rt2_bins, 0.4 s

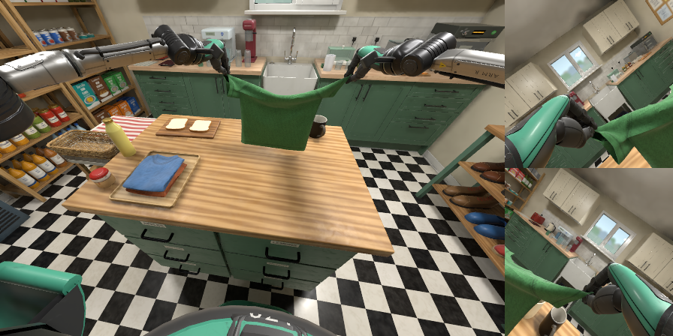R 735 -209 1236, 54 16 -83, 79 23 56, 0, tips 15 44 124, 22 49 125, 7 47 126, -12 47 122, -28 48 110. L 733 204 1245, 55 -16 -82, -79 21 -57, 0, tips 13 -44 123, 22 -48 125, 4 -48 126, -12 -47 122, -27 -49 110. Base. Head 9 43. Camera 97 13 1418, 70 11 -70, 15 -99 0

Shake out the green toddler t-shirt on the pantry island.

0 114 128 86 128 128 128 255 128 128 128 128 128 128 128 128 128 128 128 128 128 128 128 115 128 85 128 128 128 255 128 128 128 128 128 128 128 128 128 128 128 128 128 128 128 128 128 128 128 128
